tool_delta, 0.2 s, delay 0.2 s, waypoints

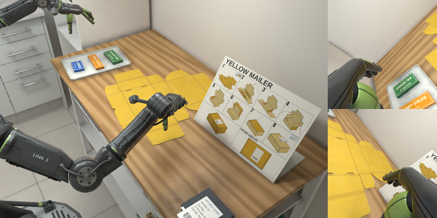R 23 767 872, 8 97 22, 34 -24 91, 96, tips 15 -12 123, 21 106 124, 4 106 125, -13 107 122, -28 104 102. L -402 660 1404, 17 97 19, -86 24 -45, 96, tips 15 12 123, 21 -106 124, 4 -106 125, -13 -107 122, -28 -104 102. Base. Camera 1761, 0 65 76, 100 0 0

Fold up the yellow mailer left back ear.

R500500499500499500500t500500500i500500500m500500500r500500500l500500500 L564438551501500500500 B500500500
